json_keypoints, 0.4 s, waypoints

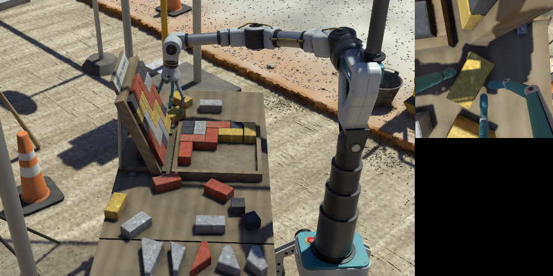R 710 -407 897, 8 9 -99, 73 -68 0, 51, tips 0 -65 200, 13 8 199, -14 8 199. Base. Camera 646 1798 2288, -4 -82 -58, -100 5 0
{"arm": {"points": [699.7, -417.6, 1015.9, 683.4, -382.4, 896.9, 735.6, -431.1, 896.7], "thumb": [0.0, -65.2, 199.6], "index": [13.3, 8.0, 199.3], "middle": [-13.5, 7.9, 199.0]}, "base": [0.0, 0.0, 0.000]}

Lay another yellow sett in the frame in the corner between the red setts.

{"arm": {"points": [699.4, -417.2, 997.3, 683.5, -382.1, 878.2, 735.5, -430.7, 878.2], "thumb": [0.0, -64.9, 199.6], "index": [13.3, 8.1, 199.2], "middle": [-13.4, 7.9, 199.0]}, "base": [0.0, -0.1, 0.000]}
